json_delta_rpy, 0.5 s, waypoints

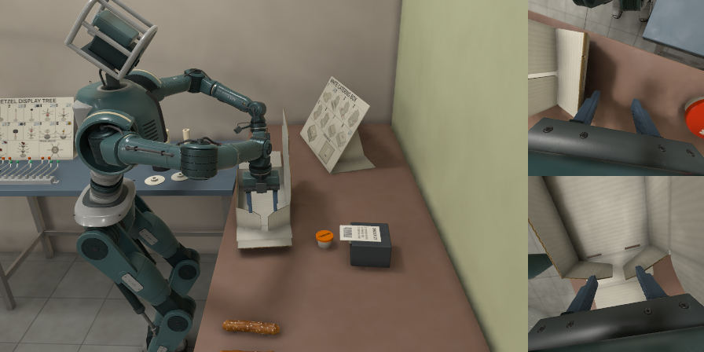R 461 -149 84, 1 0 -100, 100 -2 1, 67. L 468 282 37, 0 -37 -93, 1 93 -37, 55. Base. Camera 438 -1432 872, 2 88 -47, 100 -5 -4

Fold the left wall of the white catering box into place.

{"right": {"position": {"x": -5.7, "y": 0.3, "z": -15.5}, "rotation": {"roll": -0.3, "pitch": 0.5, "yaw": -0.3}, "grip": 0.63}, "left": {"position": {"x": -2.8, "y": -59.9, "z": 50.0}, "rotation": {"roll": -12.5, "pitch": -0.1, "yaw": -0.4}}, "base": {"forward": 0.0, "left": -0.4, "turn_left": -0.1}}
